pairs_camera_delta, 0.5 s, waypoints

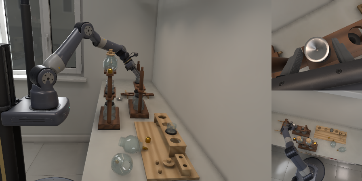R 21 -112 1545, 59 79 16, -9 26 -96, 65. Base. Camera 1399, 5 -96 -28

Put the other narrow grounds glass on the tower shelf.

position x=-10 y=-15 z=-3 rotation rx=+0.1 ry=+0.0 rz=+0.0 grip=+2
